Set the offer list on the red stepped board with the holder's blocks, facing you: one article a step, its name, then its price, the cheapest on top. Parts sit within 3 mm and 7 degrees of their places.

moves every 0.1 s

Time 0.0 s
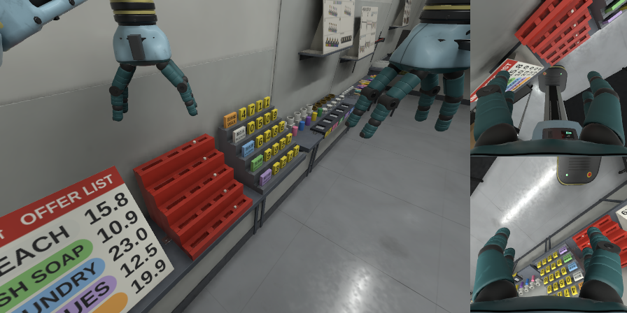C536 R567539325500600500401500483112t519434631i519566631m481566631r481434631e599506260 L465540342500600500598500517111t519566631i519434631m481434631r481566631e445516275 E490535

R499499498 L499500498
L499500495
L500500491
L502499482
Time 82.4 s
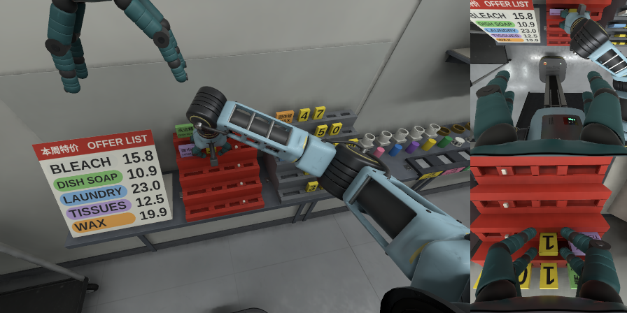C549 R484616357492592538402500480035t519474631i519525631m481526632r481473631e557582308 L467534315500600500598500521111t519566631i519434631m481434631r481566631e426495252 E489549

R502484496
R509476492
R520474488
R538482490
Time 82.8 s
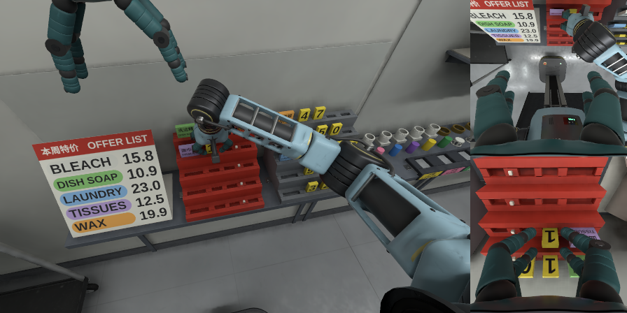C549 R486610355492592538402500480035t519474631i519525631m481527632r481473631e559580309 L467534315500600500598500521111t519566631i519434631m481434631r481566631e426495252 E489549

R554494494
R567504498
R573510500
R575512501
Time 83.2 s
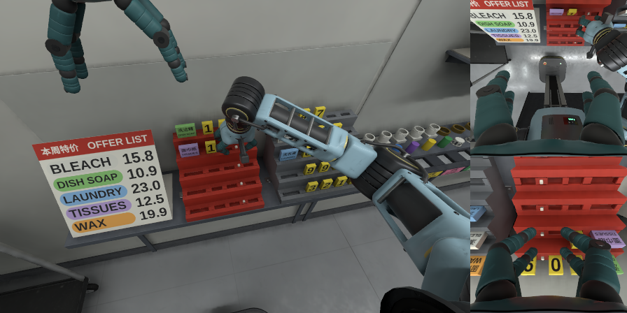C549 R504609354492592539402500479035t519474631i519525631m481527632r481473631e576582306 L467534315500600500598500521111t519566631i519434631m481434631r481566631e425495252 E489549

R575513501e565496473
R575513501
R575512501
R575512501
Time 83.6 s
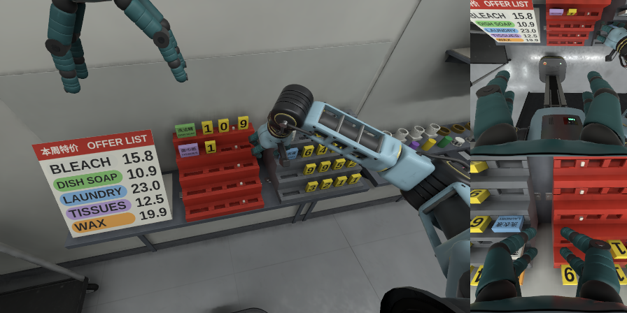C549 R528614355492592538402500479035t519474631i519525631m481527632r481473631e597581296 L467534315500600500598500521111t519566631i519434631m481434631r481566631e425495252 E489549

R575512501
R574512501
R574512501
R573511501
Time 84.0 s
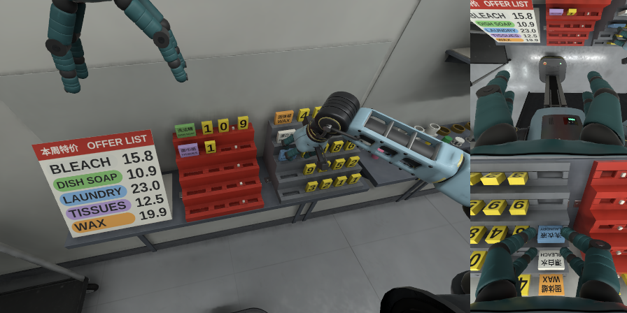C549 R552618356492592538402500479035t519474631i519525631m481527632r481473631e613574283 L467534315500600500598500521111t519566631i519434631m481434631r481566631e425495253 E489549

R573511501
R573511501
R574511501
R573511501
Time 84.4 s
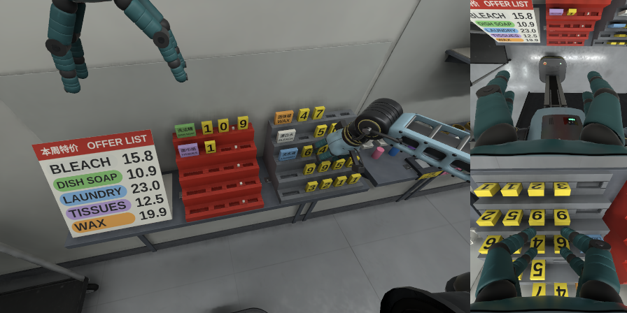C549 R575622357492592538402500479035t519474631i519525631m481527632r481473631e621563272 L467534315500600500598500521111t519566631i519434631m481434631r481566631e425496253 E489549

R572511501
R567511502
R561512503
R546518505
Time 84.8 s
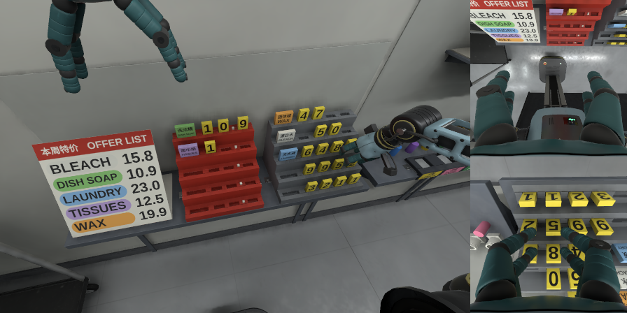C549 R597626358492592538402500479035t519474631i519525631m481527632r481473631e624556266 L467534315500600500598500521111t519566631i519434631m481434631r481566631e425496253 E489549

R531523508
R517526507
R507525505
R502520502
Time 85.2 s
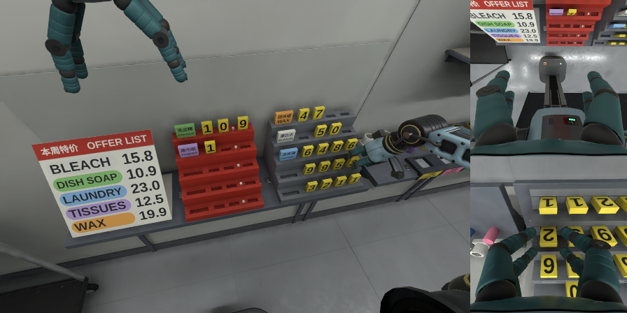C549 R605634360492592538402500479035t519474631i519525631m481527632r481473631e623559268 L466534315500600500598500521111t519566631i519434631m481434631r481566631e425496253 E489549

R500513500
R499507499
hold
hold
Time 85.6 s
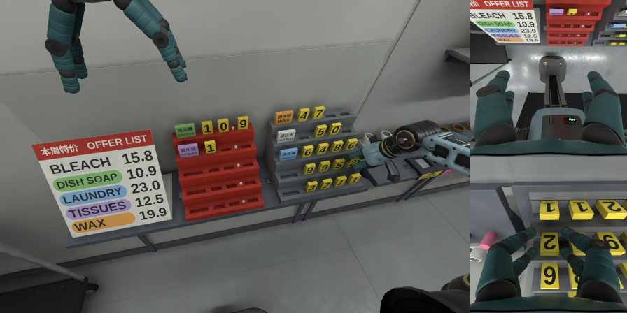C549 R606638361492592538402500480035t519474631i519525631m481527632r481473631e623561268 L466534315500600500598500521111t519566631i519434631m481434631r481566631e425496253 E489549

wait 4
R498498499
hold
hold
hold
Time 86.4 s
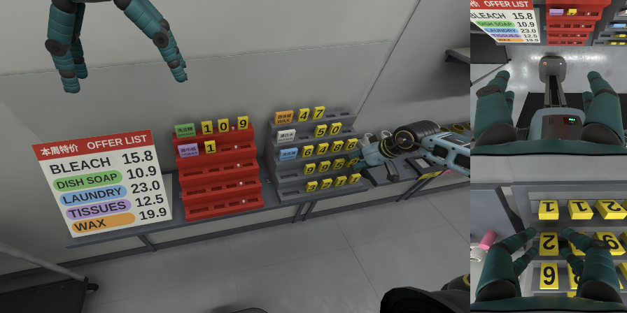C549 R605638361492592538402500480035t519474631i519525631m481527632r481473631e623561269 L466534315500600500598500521111t519566631i519434631m481434631r481566631e425496253 E489549

hold
Rm500493500r500507500
R499499498
hold
Rm500495499r500505499
Rm500493498r500507498
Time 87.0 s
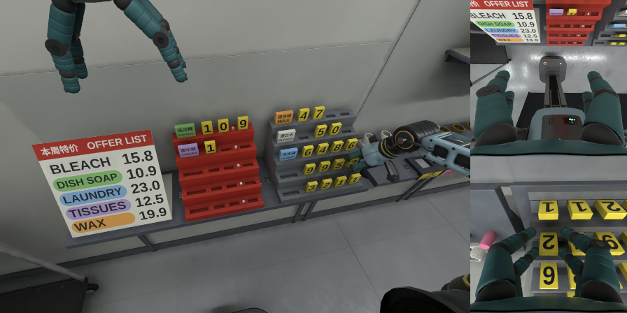C549 R605638361492592538402500480035t519474631i519525631m481523632r481477632e623561268 L466534315500600500598500521111t519566631i519434631m481434631r481566631e425496253 E489549

Rm500491497r500510497
Rm500489496r500512496
Rm500488496r500514496
Rm500487496r500514496
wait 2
R499493499
R499486498
